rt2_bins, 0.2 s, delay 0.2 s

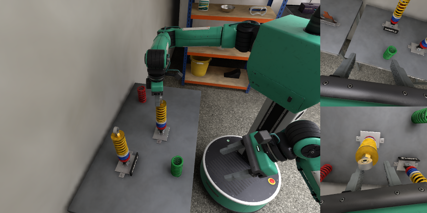R 571 -269 1030, 1 0 -100, 50 87 1, 44. L 567 135 1076, 57 -43 -70, -61 -79 0, 76. Base. Camera 872 259 1584, -37 -61 -70, -85 53 -2

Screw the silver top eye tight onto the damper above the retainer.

0 130 121 128 129 128 129 153 128 128 128 128 128 128 79 128 128 128
